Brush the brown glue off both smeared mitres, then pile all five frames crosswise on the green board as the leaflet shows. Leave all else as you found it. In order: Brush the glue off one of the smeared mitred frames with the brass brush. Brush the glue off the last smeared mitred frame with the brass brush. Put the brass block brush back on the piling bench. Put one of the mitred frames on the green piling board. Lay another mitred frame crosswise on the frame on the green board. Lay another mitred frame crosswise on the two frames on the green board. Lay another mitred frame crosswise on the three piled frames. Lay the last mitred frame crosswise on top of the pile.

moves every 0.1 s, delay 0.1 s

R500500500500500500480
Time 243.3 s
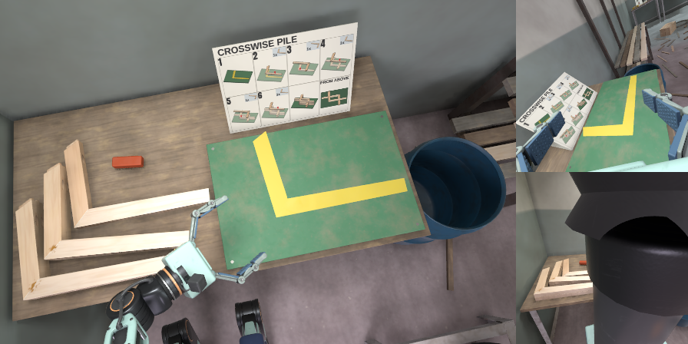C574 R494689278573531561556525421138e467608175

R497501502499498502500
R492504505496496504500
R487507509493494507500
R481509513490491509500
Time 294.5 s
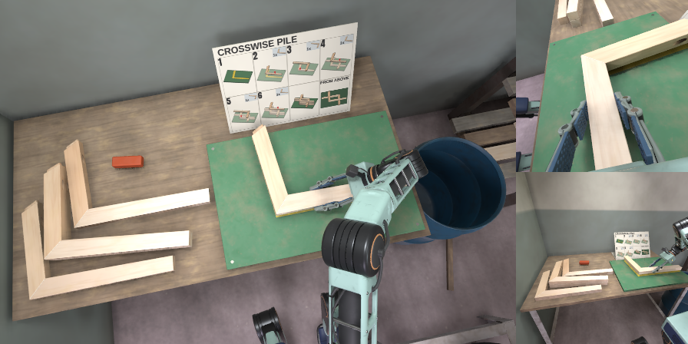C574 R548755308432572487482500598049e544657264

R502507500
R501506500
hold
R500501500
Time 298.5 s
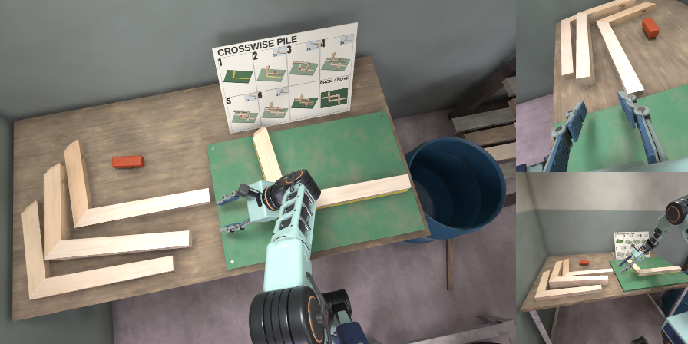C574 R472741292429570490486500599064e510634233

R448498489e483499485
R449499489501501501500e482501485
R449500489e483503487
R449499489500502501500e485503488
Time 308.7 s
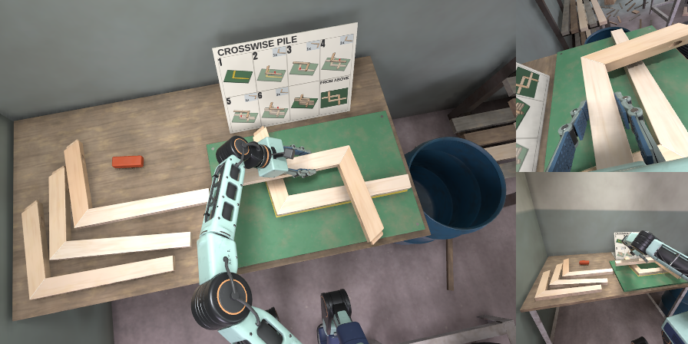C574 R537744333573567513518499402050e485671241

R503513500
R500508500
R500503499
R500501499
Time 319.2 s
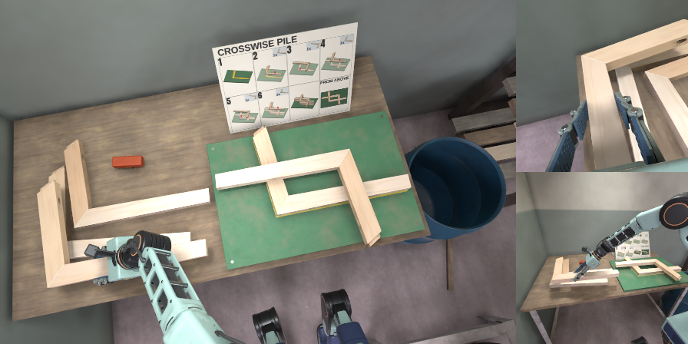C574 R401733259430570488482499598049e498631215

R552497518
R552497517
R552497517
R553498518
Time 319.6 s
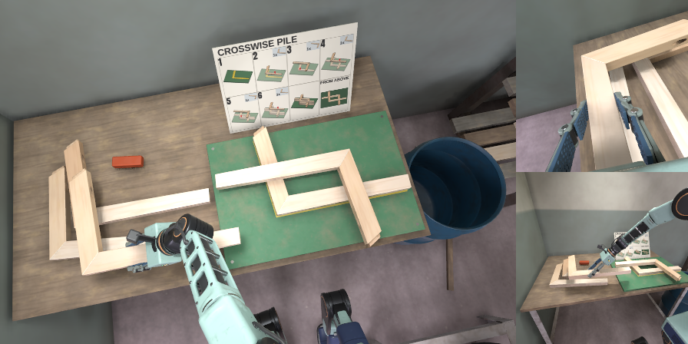C574 R427732267430571488482499598049e508626218

R552498518e515494506
R551498517e514496506
R551498517
R552498518
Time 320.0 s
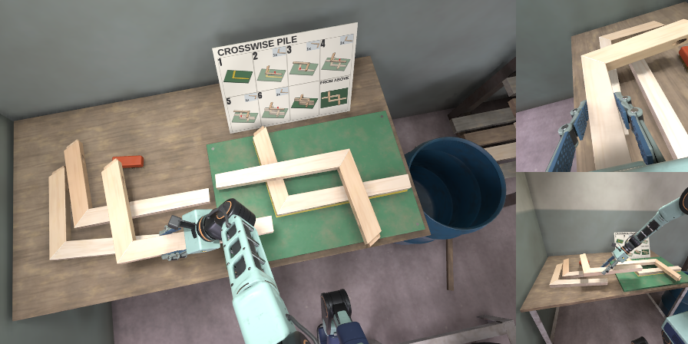C574 R449732275431571487481499598049e515624221

R552498517
R551498517
R552498518
R551499517
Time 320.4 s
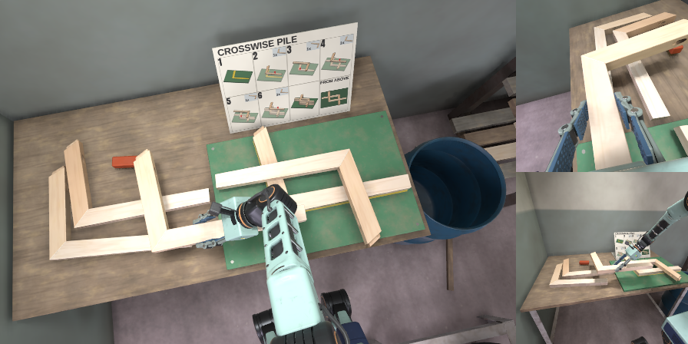C574 R469731282431571487481499598049e522623226

R552500518
R552500518e510507516
R551500517e510508517
R551499517e514508518
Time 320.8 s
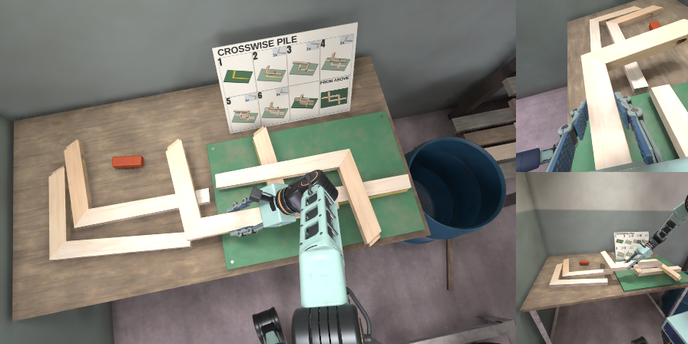C574 R492732289431571487481500598049e527626233

R552499517e516509519
R552500517e518511520
R550500517e519512520
R551500518e520514520
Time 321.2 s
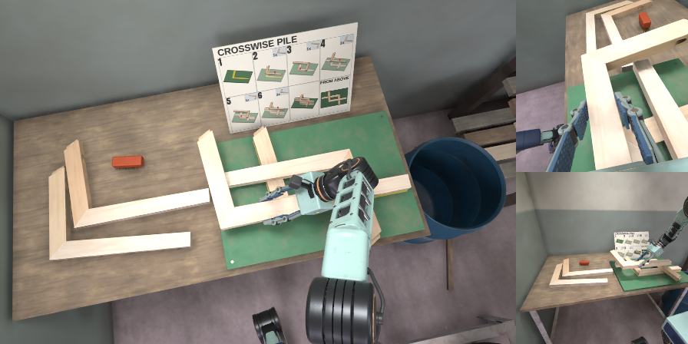C574 R518732297431571486481500598049e534631243

R550501517e521515520
R548502516e522516520
R544504515e522516518
R539506513e521516516
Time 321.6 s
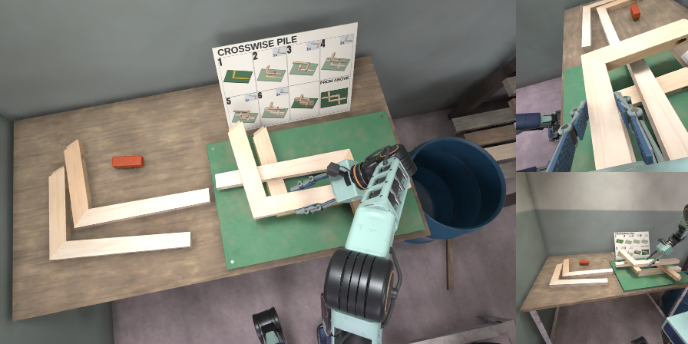C574 R537733304431571486481500598049e544639252

R530506510e517513512
R520505507e512509508
R510502503e506504504
Re502500500
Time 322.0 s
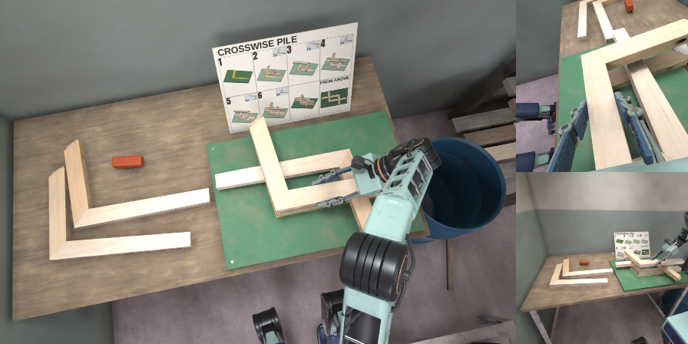C574 R549736307431571487481500598049e549644256

hold
hold
R500506499
R500514497502501500500
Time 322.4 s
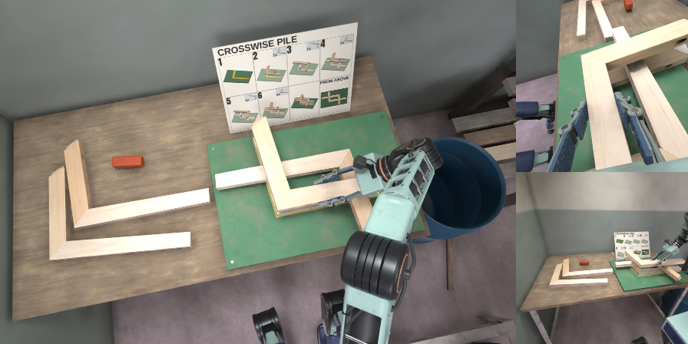C574 R548738307431572487482500598049e549644256

R500515498
R500509499
R500504500
hold
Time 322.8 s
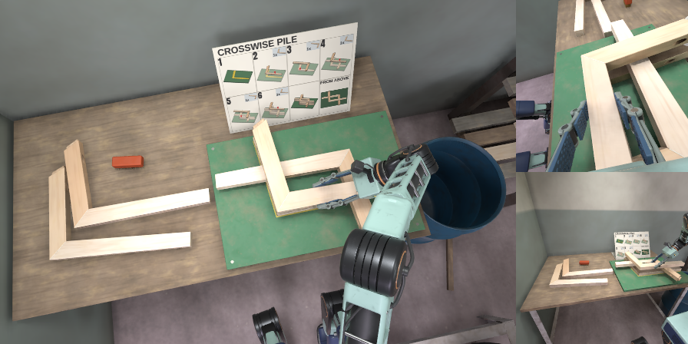C574 R548743307431572488482499598050e549646257

R501500500
hold
R500501500500500500516
hold
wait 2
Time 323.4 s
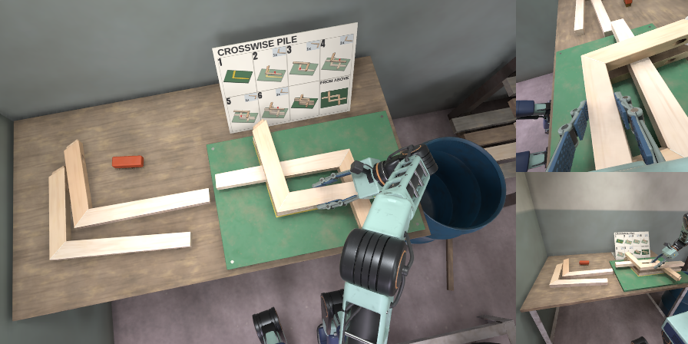C574 R548743307431572488482499598049e549646257

hold
hold
hold
hold
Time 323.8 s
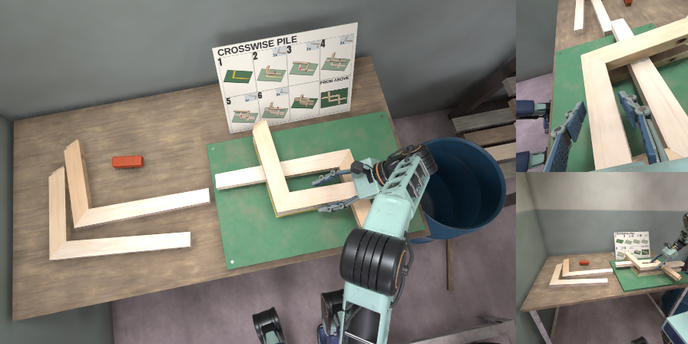C574 R548743307431572488482499598066e549646257

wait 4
R500501500
hold
hold
hold
R499489500500500500503
R497478499500500500503
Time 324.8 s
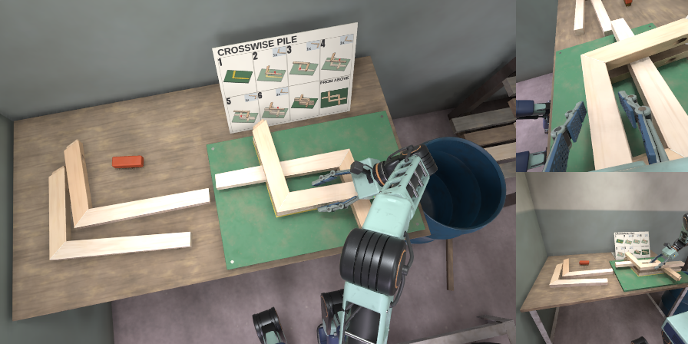C574 R548741307431572488483499598066e549645257

R494473498500500500503
R490474498500500500495
R482481496
R474489494
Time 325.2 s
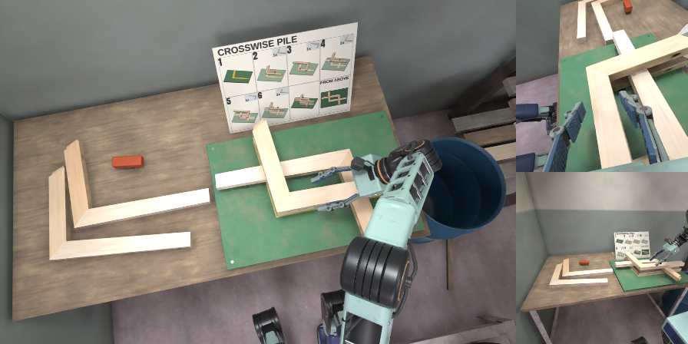C574 R545732306432572489483499598064e546638251

R465495493
R458497492499501501500
R451498490
R449499489500501501500e477488483
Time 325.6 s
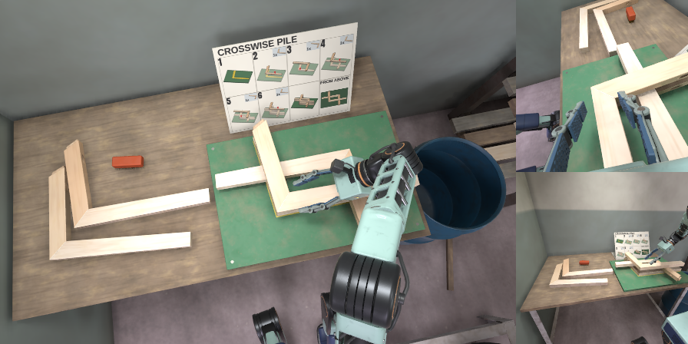C574 R525729302431571489484499599064e539632244

R448499489
R448499489
R448499489499501501500
R448499489
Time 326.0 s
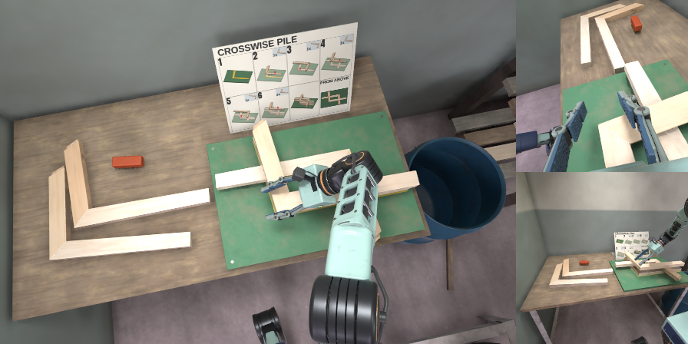C574 R505729298430571490484499599064e530628237

R448499489500501501500
R447499489
R448499489e483497486
R449499489500501501500e482498487
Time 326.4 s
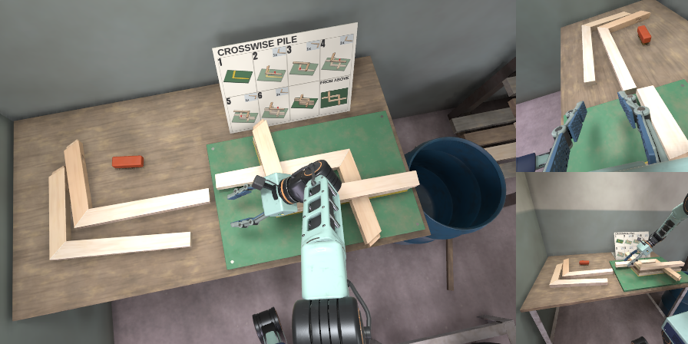C574 R481729293429570490486500599064e523626231

R448501489
R449503489500501501500
R449506489500501501500
R449510489
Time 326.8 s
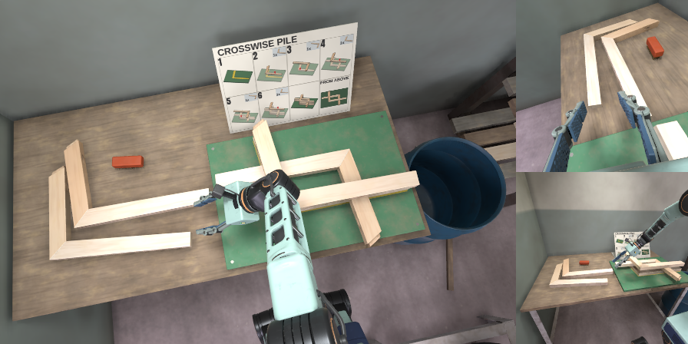C574 R458730289428569491487500599064e516627227

R449515490500501501500
R452518490500502501500
R453519490
R452520490501501501500e475516499
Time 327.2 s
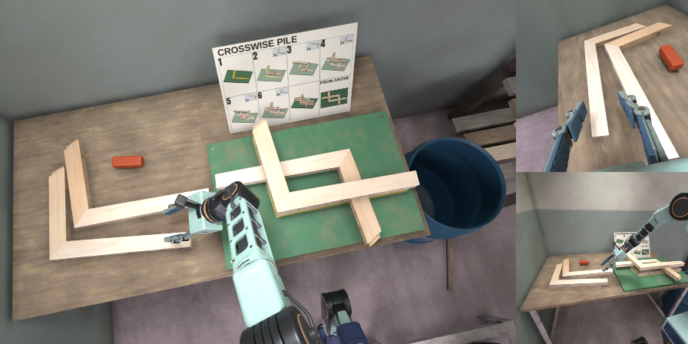C574 R436736284428569491488500599064e507632227

R451519490501501501500
R450516489501502501500
R450513489500502501500
R450512490
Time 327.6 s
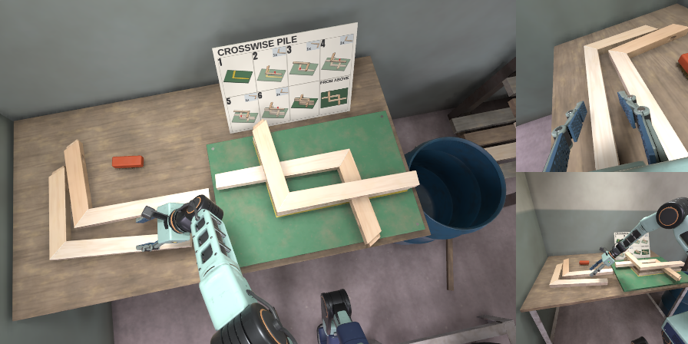C574 R411745279427568493490500599064e496640227

R450510491500501501500
R451509490501501502500
R456510491
R461511492501502501500
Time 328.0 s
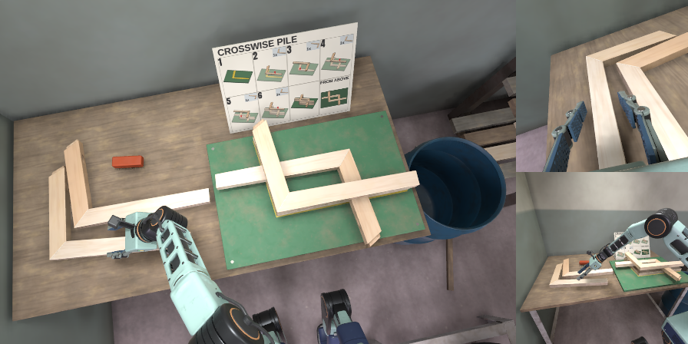C574 R392748275426567493490500600064e486649226

R469509494
R478507496
R490503499
hold
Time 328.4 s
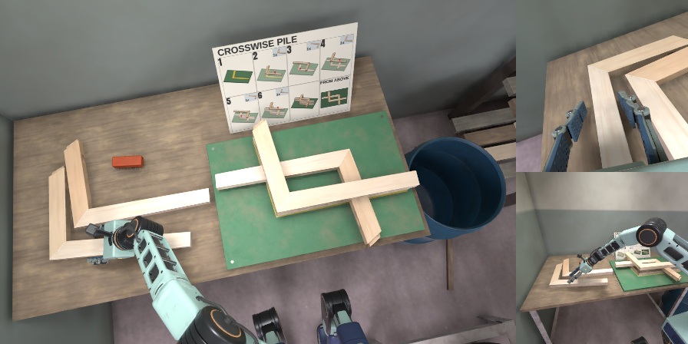C574 R380752272426567494492499600064e481655225

R500499501
R500500501500500500500
hold
hold
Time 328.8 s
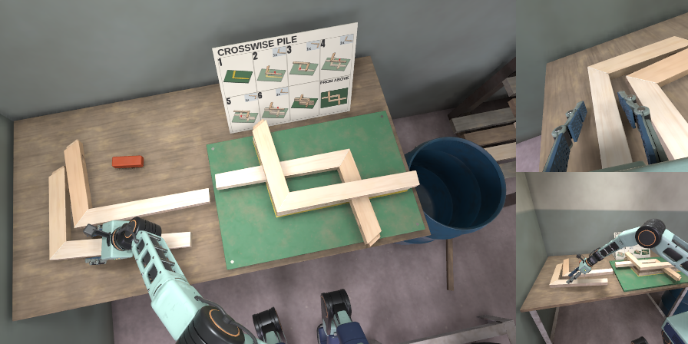C574 R379752272426566495492499600064e481655225

R498507501
R495513501
R495517500
R498516500
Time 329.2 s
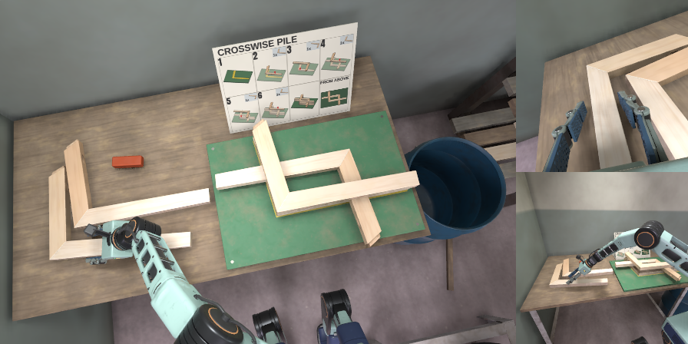C574 R378756273426567494492499600064e480659226

R499515501
R499512500
R500507499
hold
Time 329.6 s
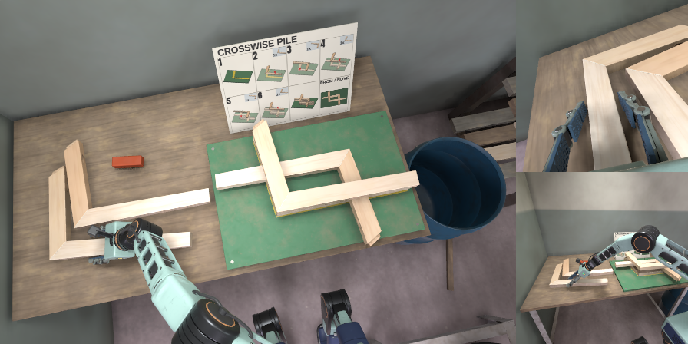C574 R378762273425566495492499600064e479662227

R500500500
hold
R500500500499500500460
R500500500499500500460
R500500500500500500460
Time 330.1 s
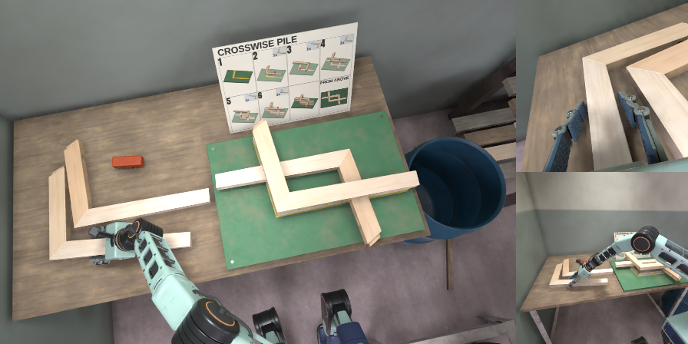C574 R378762273425566494492500600057e479663227

R500500500501500500460
R500500500500500500490
R500500500500500500490
R500498500500500500490
R500491500
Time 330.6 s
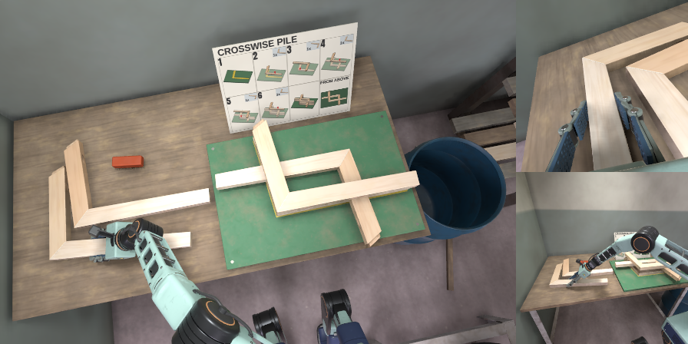C574 R378762273425566494492500600049e479662227

R500483500
R499478500
R499479500
R500486501
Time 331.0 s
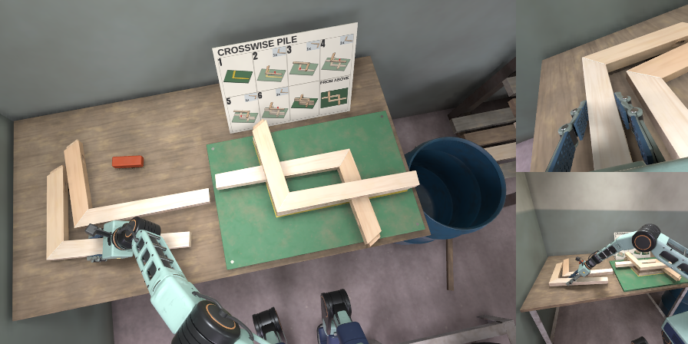C574 R378756272426567494492501600049e480658225

hold
hold
hold
R500497500502500501500
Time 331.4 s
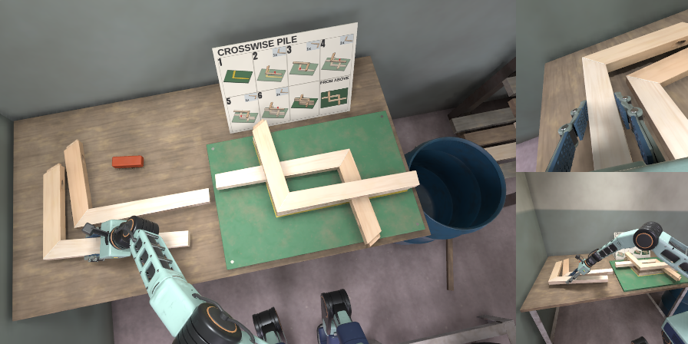C574 R378754273426567493492501600049e480658225

hold
R503492501
R506482503502502500500
R510470504502504500500e507478488
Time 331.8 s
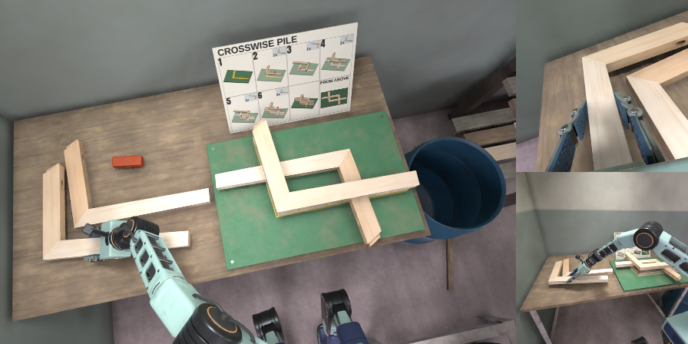C574 R378753273426567494492500600049e481655224

R514460505502505500500e510472485
R519455509502507501500
R525454514502510501500
R528463516501513500500
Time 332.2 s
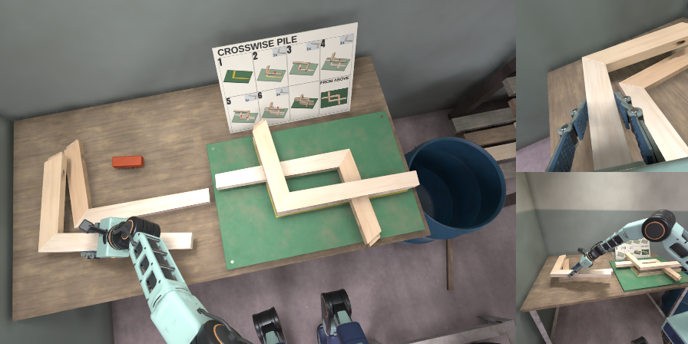C574 R385736276425566504503498600049e489641217

R529475519501516500500
R529485521501517500500
R530490522501518500500
R528493521500517500500
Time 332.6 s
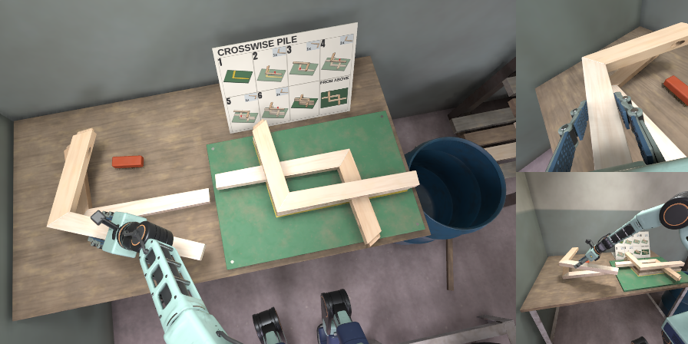C574 R398726285429566523529498596049e496631212

R528494520500517500500
R528493520501517500500
R529494519501518499500e505492490
R529494518501517499500e504494490
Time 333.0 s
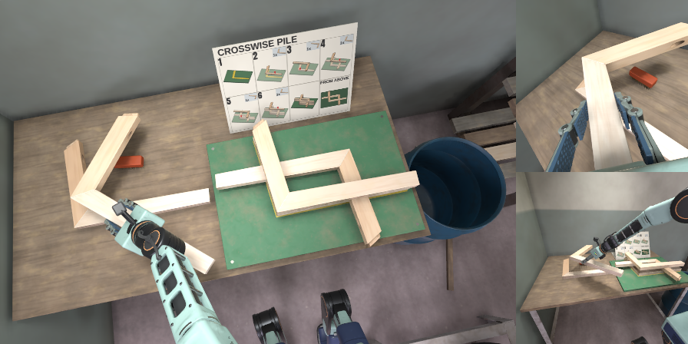C574 R411724294437566542555500583049e499627208

R529495518501517500500e505495493
R530494518501517500500e503496493
R530496517501517499500e491501482
R530495518501518499500e475511467
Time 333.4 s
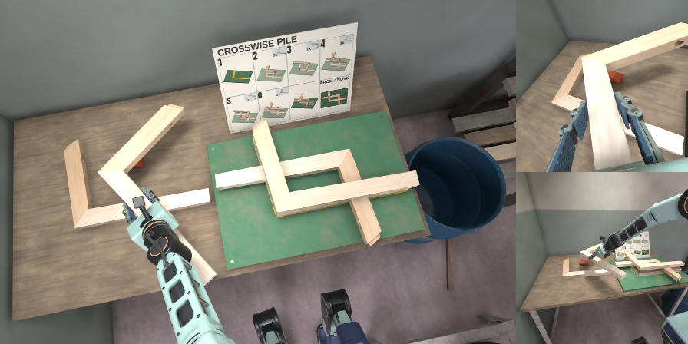C574 R424723302451566557576500565049e499626203

R529495516501518499500e465520460
R530493516502518499500e463526461
R531494516503518499500e464531465
R531495515502518499500e467535472
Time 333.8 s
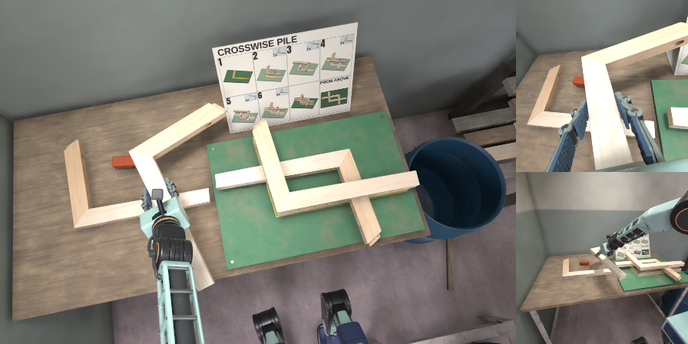C574 R439721310471567568592501538050e484636186

R532495515502518499500e469538478
R533496514502518499500e471539485
R533497513502518499500e475539491
R533497513502518498500e479537497
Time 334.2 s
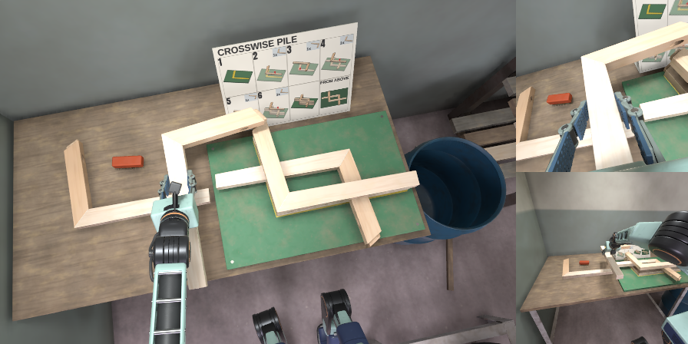C574 R451720315489567573599501513050e472653179

R533498512502517498500e482535502
R535499511501517499500
R535499511501517499500
R535499510501518498500
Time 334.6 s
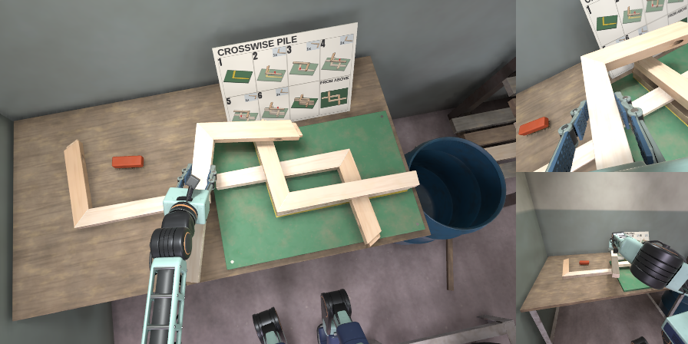C574 R468720321513567573598501481050e465667182

R534499509500517498500
R535499509500517498500
R536500508500517499500
R536501507500517499500
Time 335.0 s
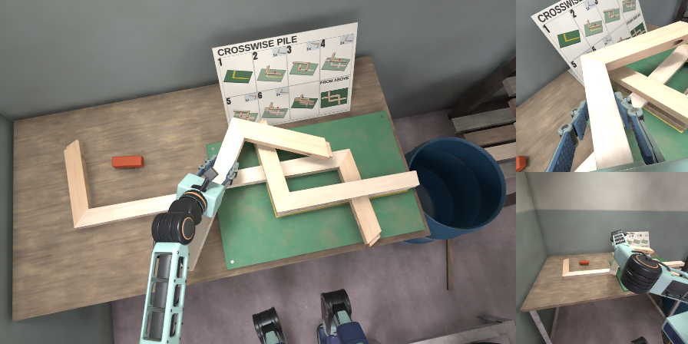C574 R482720324532567567590500457050e462678190

R536500506500517498500
R536501506500517498500
R536502506500518499500
R536502505500517499500
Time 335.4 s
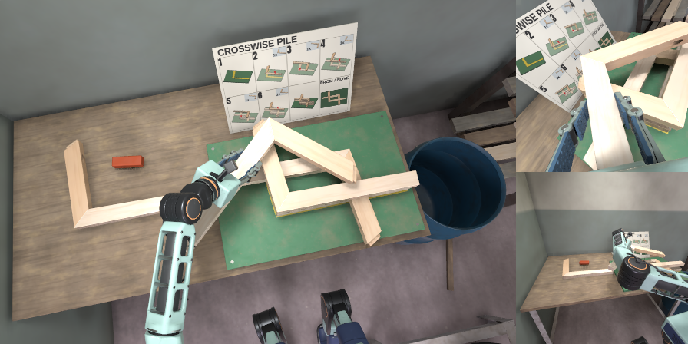C574 R497721327549567555575500434050e462685202

R536502504500517499500
R536502502500517499500
R536503502499517498500
R536504502499517498500
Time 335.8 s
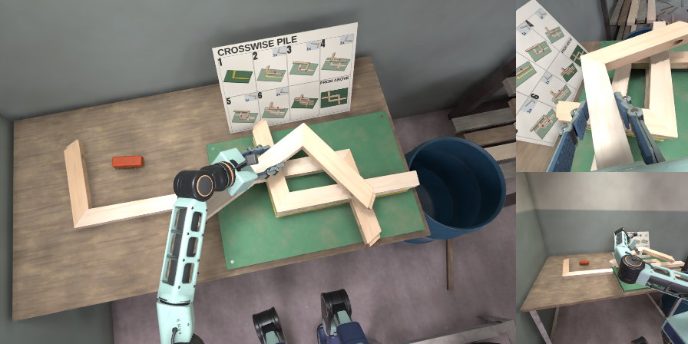C574 R513723329563567539553500415050e465689216

R536504503499516499500
R536504505499515499500
R537506507499514499500
R532508508499511499500
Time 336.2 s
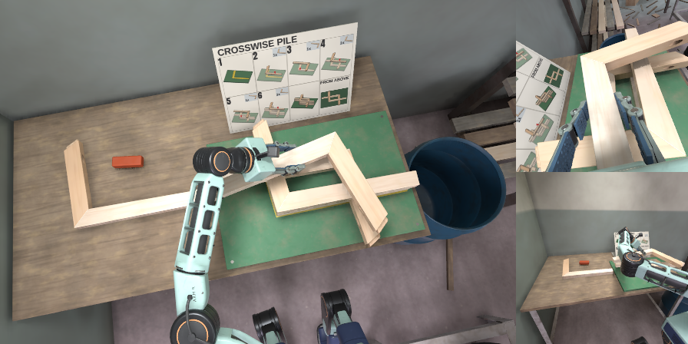C574 R530726331572566521529499404050e472692231

R524506507499508500500
R514503505499504500500
R506500502
R501499500499500499500
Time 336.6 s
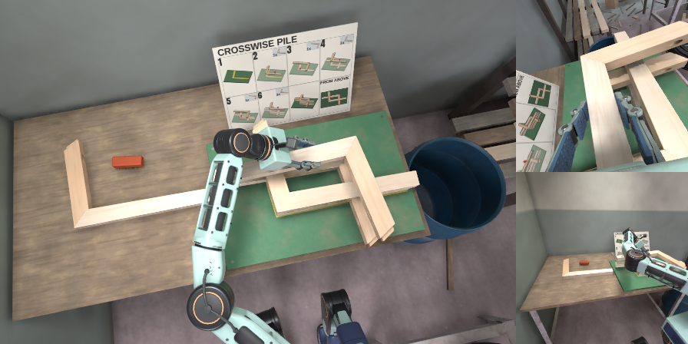C574 R539728333573567513519498402050e477693237

R499498499
hold
R499500499499501500500
R499505499499502502500
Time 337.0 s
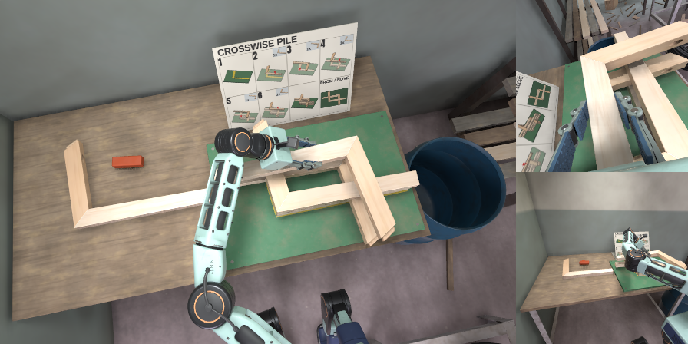C574 R539729333574567512518498402050e477693238

R499509499498502503500
R499509498498502502500
R499508499499501501500
R499507499
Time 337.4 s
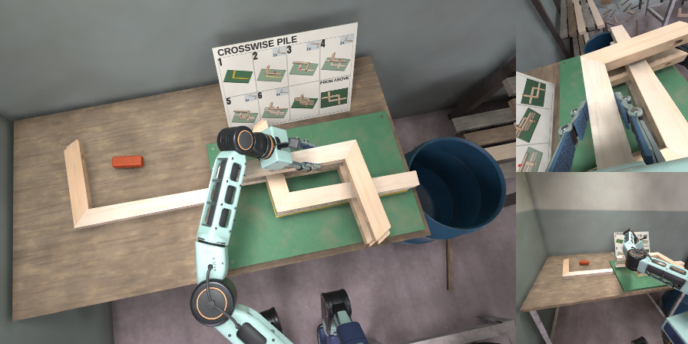C574 R539733333571569510515498401050e478694239

R499504499
hold
hold
R500501500500501500516
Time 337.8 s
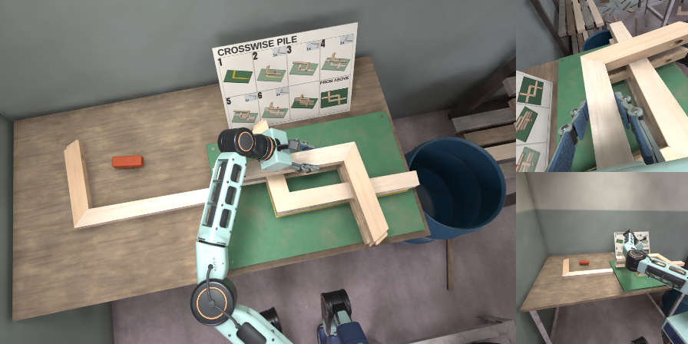C574 R538734333571570510515498401050e478694239

hold
R500501500500500500500
hold
hold
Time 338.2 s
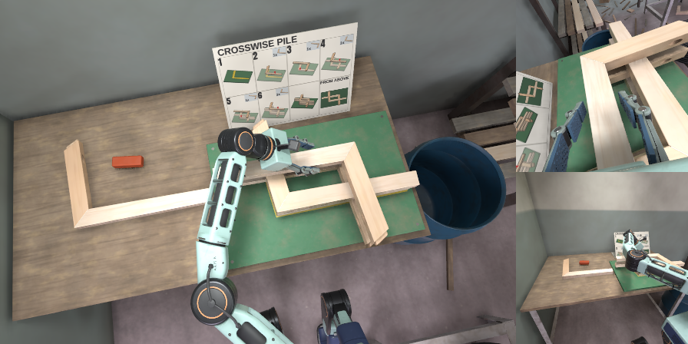C574 R538735333571570510515499401066e478695239

hold
R496489499500499500500
R492478498500498500500
R488471497500496500503
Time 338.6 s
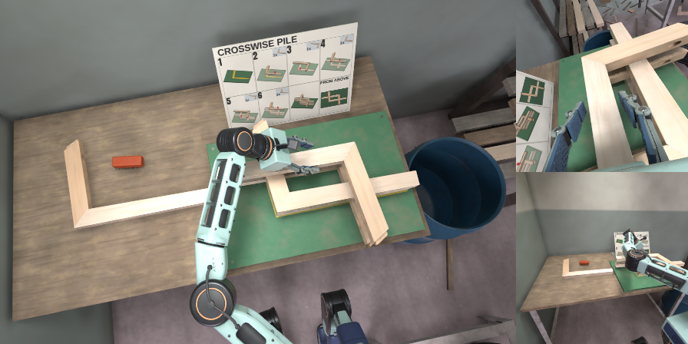C574 R537730332571570511517499401066e477692238

R486473497500493500503
R482481496500490500503
R480491496500488499495
R476497496500485499500
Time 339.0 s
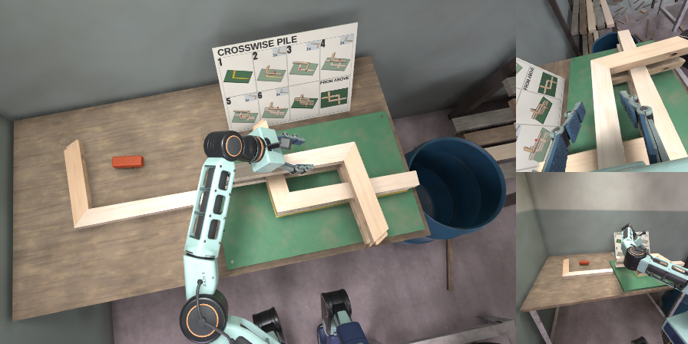C574 R529722331569569521531498405069e472687230

R473498495500482499500
R471498494500480499500
R471499494500480499500
R470499494501480499500
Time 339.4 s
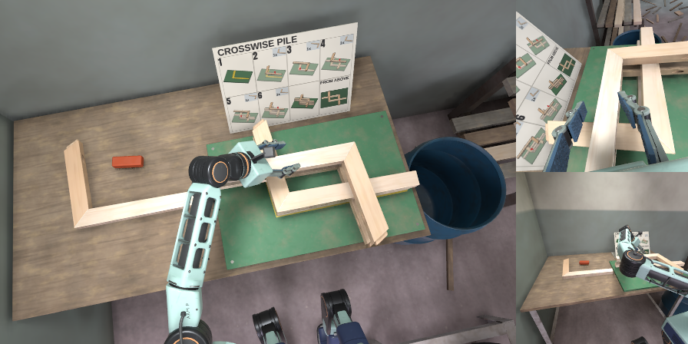C574 R517721329561569540557498418064e465685214

R469499494501480499500
R469499493500480499500
R470499493500480499500
R470499494500480500500
